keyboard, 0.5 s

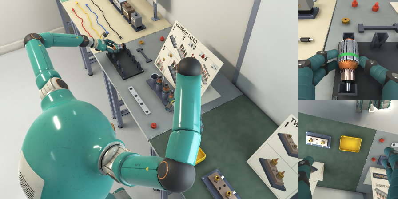R 96 782 575, 0 100 0, -68 0 73, 126, tips 0 -75 146, 12 74 147, -12 74 147. L -256 1093 1361, 70 58 41, 46 7 -88, 36, tips 0 27 144, 12 -25 146, -12 -25 145. Base. Camera 1144, -3 76 65, 100 4 0

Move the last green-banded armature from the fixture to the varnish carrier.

L> f1 x1 thumb 0 3 0 index 0 2 0 middle 0 6 0
